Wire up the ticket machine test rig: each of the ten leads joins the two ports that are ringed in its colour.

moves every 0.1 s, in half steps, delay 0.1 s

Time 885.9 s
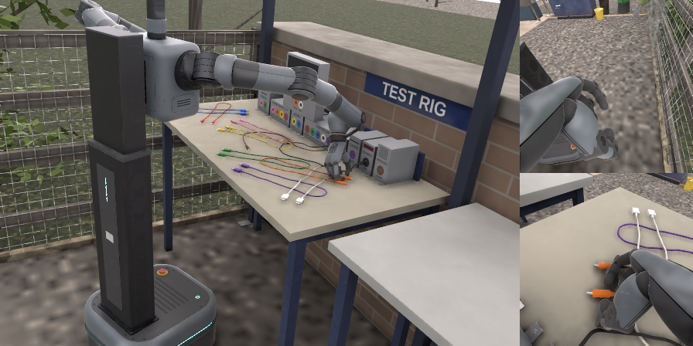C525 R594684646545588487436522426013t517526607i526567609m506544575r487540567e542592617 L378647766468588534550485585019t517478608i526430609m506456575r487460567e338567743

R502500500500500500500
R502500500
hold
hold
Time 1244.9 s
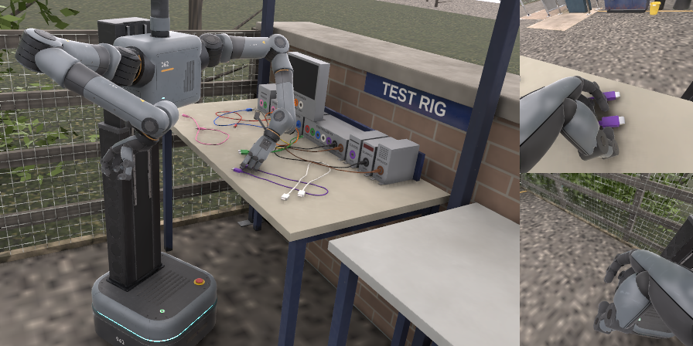C525 R415647539479588457427515566019t517522608i526571609m506544575r487540566e369567550 L502683658459589522528489596016t518476607i526432609m506456575r487460567e524587739

L500508500
L500508500
L500510502i500499500
L502498502
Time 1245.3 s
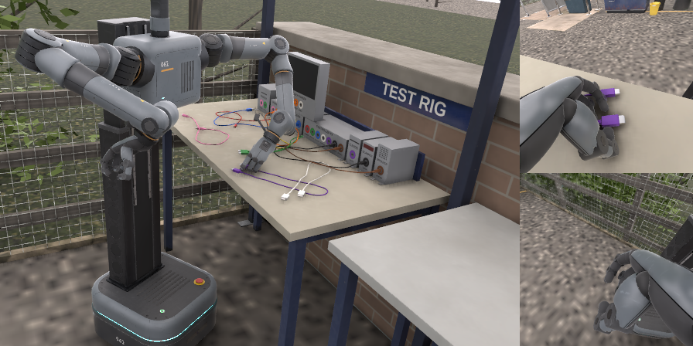C525 R414647539479588457427516566019t517522608i526571609m506544575r487540566e369566550 L502685658459589521528490596015t518476607i526433608m506456575r487460567e524588738

L502498502
Li500499501
hold
hold
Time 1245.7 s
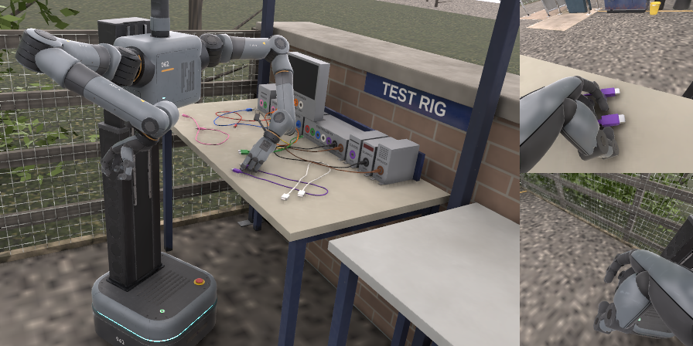C525 R415647539479588457427515566019t517522608i526571609m506544575r487540566e369567550 L502685658459589522528489596016t518476607i526432609m506456575r487460567e524588739

hold
hold
L500502500t500496500i500505500
hold
L500504500t500496500i500505500
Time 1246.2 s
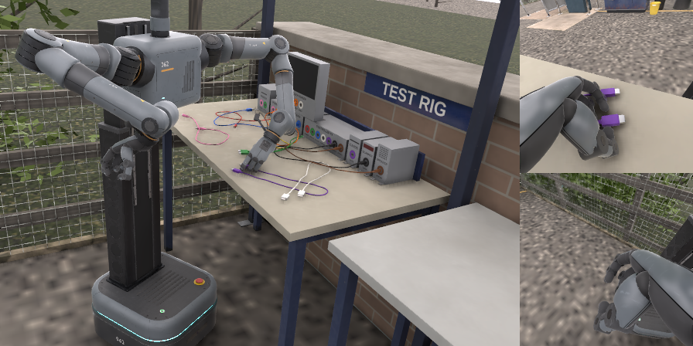C525 R415647539479588457427515566019t517522608i526571609m506544575r487540566e369567550 L502685658459589522528489596012t518474607i526435609m506456575r487460567e524588738

L500506500i500505500
Lt500498500i500505500
L502508502t500498500
Lt500497501i500504501
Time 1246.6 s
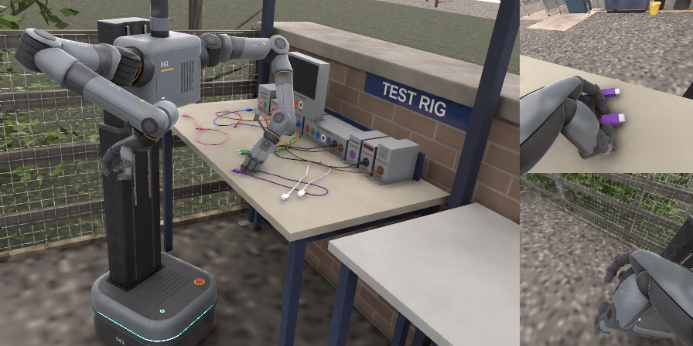C525 R414647539479588457427515566019t517522608i526571609m506544575r487540566e369567550 L502685658459589522528490596006t518471607i525440608m506456575r487460567e524588738

Lt499497501i499504501
Lt500497499i500503499m500500499r500500499
L500506504t501488495i499510494m500500497r500500497
L500498504t502480491i499517489
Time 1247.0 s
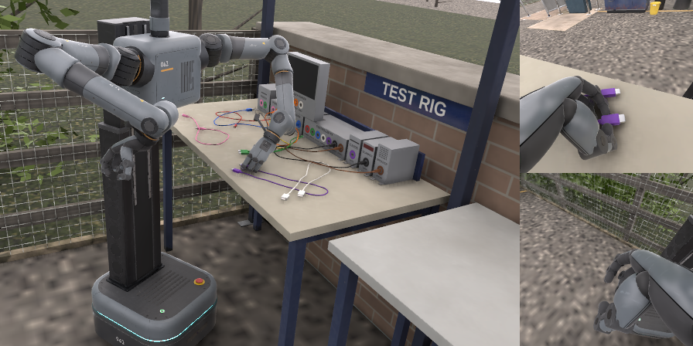C525 R414647539479588457427515566019t517522608i526571609m506544575r487540566e369567550 L502685658459589522528490596004t518470607i525442608m506456574r487460566e524588738

L500488502t502479490i498518488m500500497r500500497
L500480500t503481491i499518489m500500497r500500497
L500476500t503486493i499514491m500500497r500500497
L498474500t502490496i499510494m500500497r500500497
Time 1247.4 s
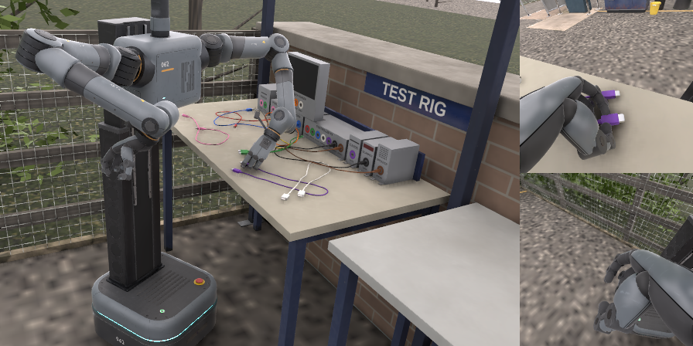C525 R415647539479588457427515566019t517522608i526571609m506544575r487540566e369567550 L502681658459589522528489595003t517468607i525442609m506456570r487460562e523586740

L500476500t501491496m500500497r500500497
L500484500m500500497
L500490500t502491496m500500497r500499497
hold
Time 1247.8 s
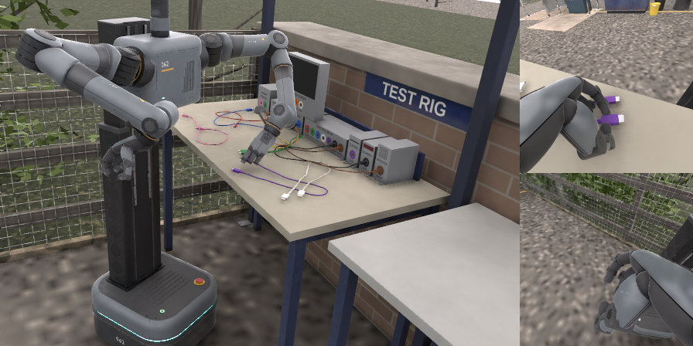C525 R415647539479588457427515566019t517522608i526571609m506544575r487540566e369567550 L502677658459589522528489595003t516469607i525442609m506456566r487459558e523583741

L500498500m500499498
Lm500499498r500499499
hold
L500498500
L502484500
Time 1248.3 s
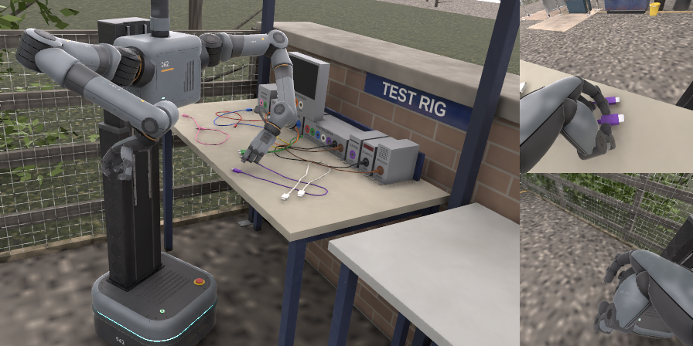C525 R415647539479588457427515566019t517522608i526571609m506544575r487540566e369567550 L502677658459589522528489595004t516469607i525442609m506455564r486458557e523583741

L506468501500504500500
L516458502500520500500
L530454501500534502500
L546458501500544502500t502489495i499511493r500499500
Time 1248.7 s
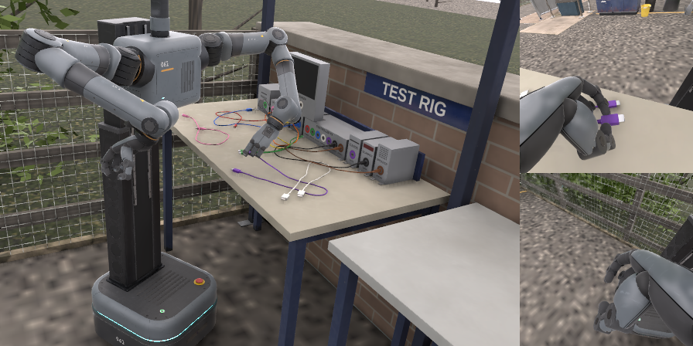C525 R414647539479588457427515566019t517522608i526571609m506544575r487540566e369567550 L504670659461589526537489592004t516469607i525442609m506455564r486458556e522581741

L556468504500550500500t503486494i499513492
L562476505500550500500t503484493i499515491
L566480507500550500500t504482491i499517489
L568484507500550500500t504480490i498519487
